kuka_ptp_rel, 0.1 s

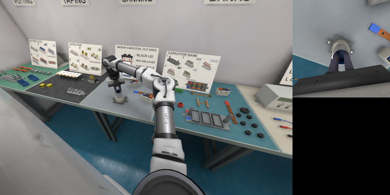R joints -18 101 -92 68 -80 93 33, 627 497 83, 1 -1 -100, 80 -60 1, 17. Torso joints 588. Base. Camera 242 42 536, 64 37 -67, 50 -87 0

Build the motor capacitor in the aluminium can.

PTP_REL {A1 0.13, A2 -0.13, A3 -0.08, A4 0.19, A5 -0.08, A6 -0.16, A7 0.04}
GRIP(19.2)
